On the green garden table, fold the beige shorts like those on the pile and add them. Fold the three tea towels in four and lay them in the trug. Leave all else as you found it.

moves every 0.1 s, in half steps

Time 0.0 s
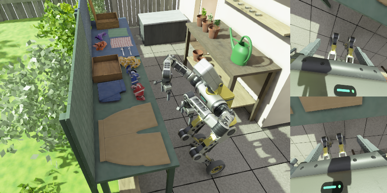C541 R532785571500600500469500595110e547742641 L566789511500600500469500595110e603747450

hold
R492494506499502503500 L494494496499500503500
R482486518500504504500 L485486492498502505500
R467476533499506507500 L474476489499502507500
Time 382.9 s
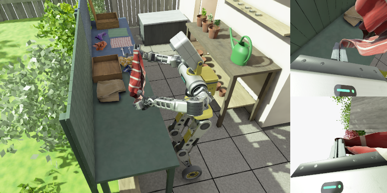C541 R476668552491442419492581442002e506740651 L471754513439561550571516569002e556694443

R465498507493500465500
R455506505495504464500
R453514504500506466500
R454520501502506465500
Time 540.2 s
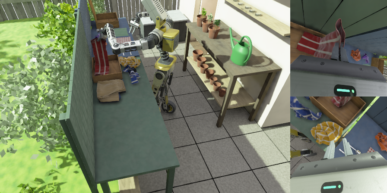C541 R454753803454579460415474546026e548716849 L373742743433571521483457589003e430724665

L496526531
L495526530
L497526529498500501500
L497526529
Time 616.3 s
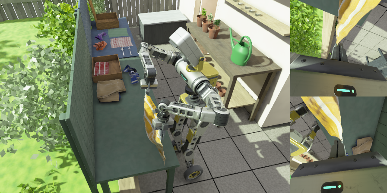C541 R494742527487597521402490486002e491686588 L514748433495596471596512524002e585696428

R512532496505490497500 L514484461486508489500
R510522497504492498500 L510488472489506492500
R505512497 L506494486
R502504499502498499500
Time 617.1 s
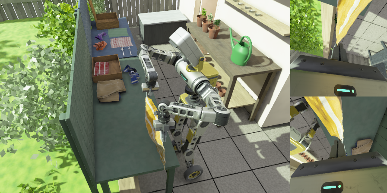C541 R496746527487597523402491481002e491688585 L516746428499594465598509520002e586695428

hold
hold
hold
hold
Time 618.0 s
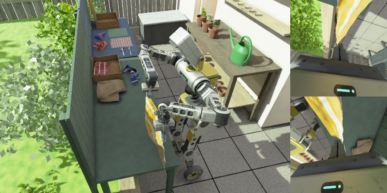C541 R496746527487597522402492481002e491689586 L516746428499594465598509520002e586695428

R490518507502500495500 L494528496502502495500
R488524508501500493500 L488534495501500493500
R486526507500498491500 L486536494500500491500
R483524506503498492500 L484534495501500493500
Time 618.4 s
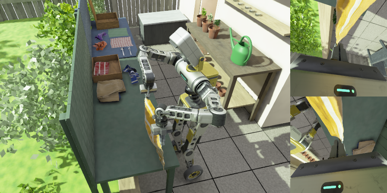C541 R494751528492597523402497481002e489692587 L514753427504594465598503519002e581696428

R479524504502500495500 L481530494502502495500
R475524499501500497500 L476528492
R470522498e496510497 L470524493501500497500
R468520494e498508496 L466520495
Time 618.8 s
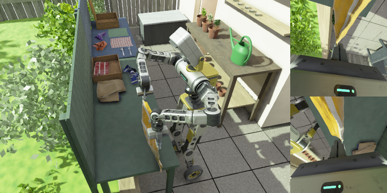C541 R488756529495597524402500481002e487696587 L509759426506594466598500519002e575697429

R467516492e499510494 L465516493
R464516491e498514492 L465514493
R464518491e498514492 L466516495
R467520492e498514492 L466518495
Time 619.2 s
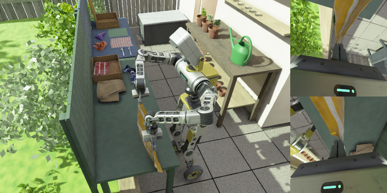C541 R481760527495597524402500481002e487698585 L501763424507594466598500519002e567697431

R468520494e498514492 L468520494499500503500
R468522494499500503500 L468520494500500504500
R470524493498500505500 L468522494500502504500
R470524493498500505500 L470526493498502505500
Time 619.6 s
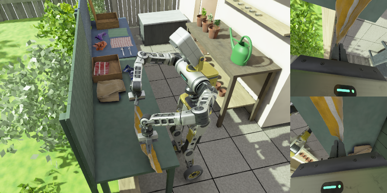C541 R474764525493597523402498481002e486702584 L494768423505594466598502519002e561700433

R470526493500500504500 L470526493498500505500
R470526493498500505500 L470526493498500505500
R470526495 L470526495
R470526495500500504500 L472526494500500504500
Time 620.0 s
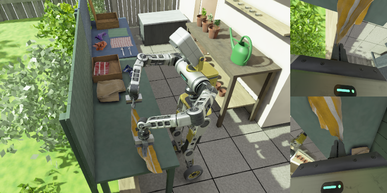C541 R467770524490597522402495481002e486705582 L487773422501594465598506519002e556703435

R472528494498500505500 L470528495498500505500
R474530493498498505500 L472528494498500505500
R473528496498500505500 L473528496498500505500
R472528494499500507500 L472528494499500507500
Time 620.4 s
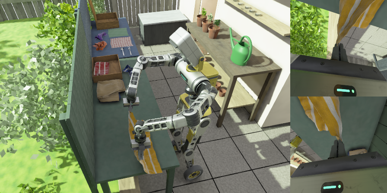C541 R461776523487597522402491481002e486709580 L481779420498594465598509519002e551707437

R472530494498500510500 L472530494498500510500
R472530494498498510500e503510492 L473530496498502510500
R473530496497500508500e503508487 L473530496497502508500
R475530495497500508500e502516490 L473530496497500508500
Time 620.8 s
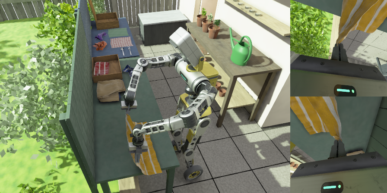C541 R455783522481596520403484481002e487712577 L475786419492593464597516519002e548711439

R475530495498500510500e501522488 L475530495498500510500
R477530494498500510500e503518487 L477530494500500509500
R482524496 L480524497499500507500
R486518498498500505500 L486518498
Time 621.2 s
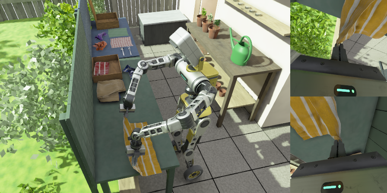C541 R451789521475595520404479482002e487716575 L470792418487592463596522519002e545716441

L493508499
R497502499 L497502499499500503500
hold
R500500500
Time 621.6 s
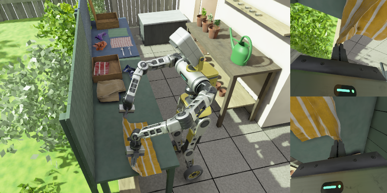C541 R449790520474595519404477482002e487717575 L469793418485591462595523519002e545716441

hold
hold
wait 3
R507502501501498502500 L507500501
R514504502 L514500502501502502500
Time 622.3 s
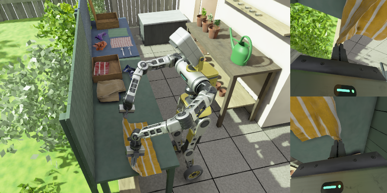C541 R450791521474595519404477481002e487717575 L470793418485591462595523519002e545716441

R522506504502500504500 L521502501502502504500
R528510506503500505500 L525502501501500506500
R531512504504500507500 L529504503501500506500
R531512504503500505500 L529506503503500505500
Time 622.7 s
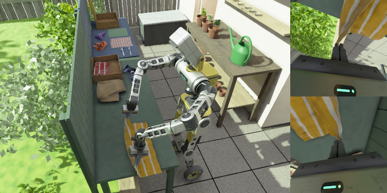C541 R456792522470593521405474481002e487716576 L475794419482591463595526519002e551715436

R531512504503500505500 L529506503503500505500
R530512505503500505500 L529506503503500505500e538504478
R530514505501500506500 L529508503501502506500e535506480
R530514505501500506500 L529510503501502506500e537508481
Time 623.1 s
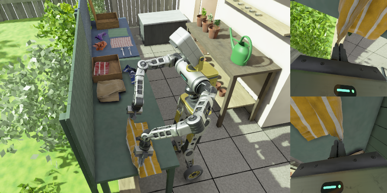C541 R462795523466591522407470480002e487716576 L481795419478591465594530519002e559715432

R530514505500500509500 L528508506500500509500e532504484
R530514505499500512500 L528510506499500512500
R528516506497500511500 L527514504497500513500
R526516507497500511500 L527516504497500511500
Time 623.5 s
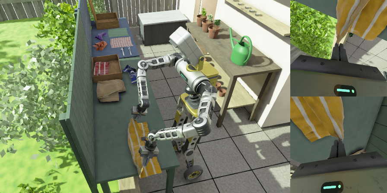C541 R469798524459589521409463481002e487716576 L487798421471589464591537518002e566716428

R524516508499500512500 L525518505498500510500
R525516505499500512500 L525518505499500512500
R525518505498500510500 L525520505497500513500
R525518505497500511500e506502486 L525520505497500511500
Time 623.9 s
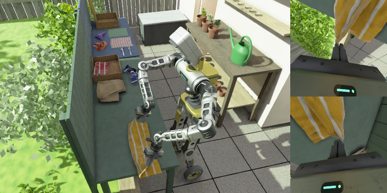C541 R474802525452586520412456481002e488717574 L493802422464585463588545518002e573718426

R525518505497500513500 L523520506498500510500e535524493
R522518504499500512500 L522520504498500510500
R522522504500500509500 L524522503498500510500
R521524505497500508500 L522524504498500510500
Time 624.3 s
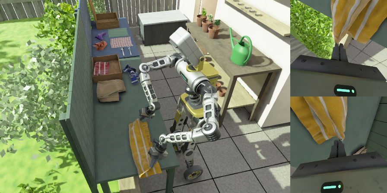C541 R479806526446582519416448482002e489719571 L498806423458582462584551517002e579723425

R521526505497500508500 L521526505497500508500
R521526505499500507500 L520526503497500508500
R520526503499500507500e504532495 L520526503499500507500
R520526503497500508500e503540501 L520526503499500507500
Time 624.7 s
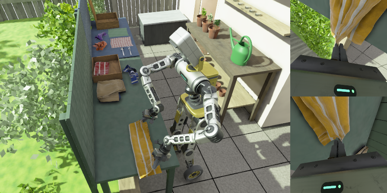C541 R483812527441579518419444483002e491724568 L502812424453579461581556516002e583726424

R520526503497500508500e504540500 L520526503497500508500
R520526503499500507500e506538499 L520526503497500508500
R520526503499500507500e507540501 L520526503499500507500
R520524503498500505500e507534501 L520526503501500506500
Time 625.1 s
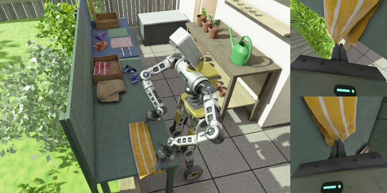C541 R488818528437576517422439484002e492733568 L507817425449576460578561516002e585729424

R515520503498500505500 L515520503500500504500
R511514503 L513514503499500503500
R508508503 L505508502
R503502501
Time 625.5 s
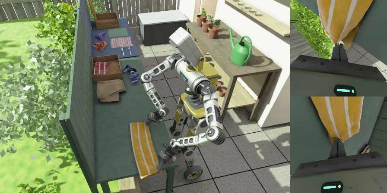C541 R490821529435575516424437484002e493737568 L510821425447575460576563516002e586731425

hold
hold
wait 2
R496504497 L500504500
R495510498e501516506 L497508499
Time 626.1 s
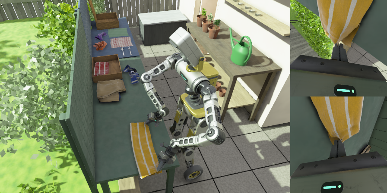C541 R490821528435575516424437484002e493737568 L509821425447575460576563516002e586731425

R495512498501500502500e503524510 L497512499
R495510498501500502513e503522510 L497510499498500501513
R492502497 L497504499
R493498499500500500511 L495498498500500500513
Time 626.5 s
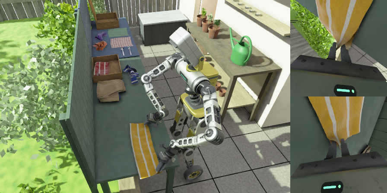C541 R489823528435574517424437484026e494741569 L509823425447574459576563515026e585732425

R492494497 L492494497
R495494498 L493494499
R496496500 L496496500
R500498500 L500498500
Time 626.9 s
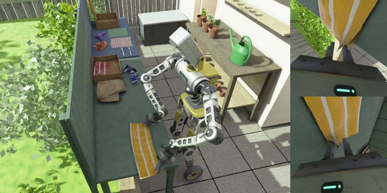C541 R487822528435574517424437484026e493740570 L507822425447574459576563515026e584731425

R513498503 L510496502
R524494503499500498500 L522494504
R532492506498498492500 L535492507505502493500
R538488508497496486500 L541488506509504486500
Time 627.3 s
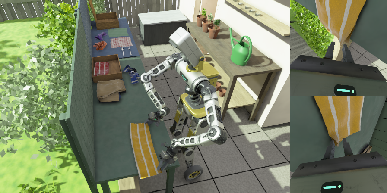C541 R493820529438577515422440484026e493740570 L513820426449577462578560516026e588730424

R540476508496496479500 L539476507511504481500
R538468508497496477500 L538470508511504481500
R523478506499496485500 L523478506507504487500
L508494503504502495500
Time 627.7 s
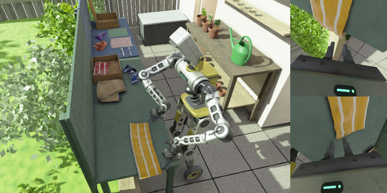C541 R500816530448584512415450482026e490736575 L519815427457584468585550517026e596725424

R500500500
hold
hold
hold
R501492502499500498500 L501494497506496499524
